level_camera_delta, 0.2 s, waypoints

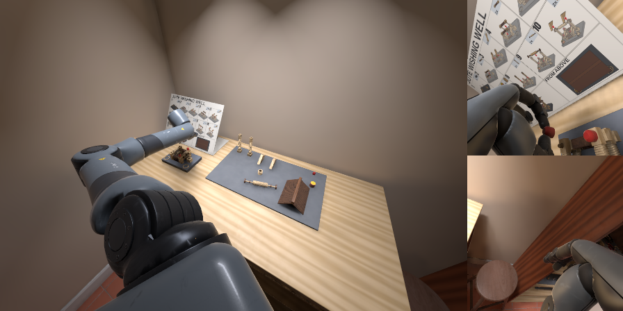R 562 260 -78, 0 100 0, 87 0 50, 96, tips 17 -13 122, 29 106 123, 6 107 125, -18 107 121. L -293 488 735, -42 91 4, -11 0 -99, 1, tips 17 -33 107, 25 -56 108, 6 -45 63, -13 -42 57. Base. Head 60 39. Camera 1400, 0 63 78, 100 0 0

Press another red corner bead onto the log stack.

R500500500 L474515503500499500499t501495498i500505497m500500500r500501501 B500500500
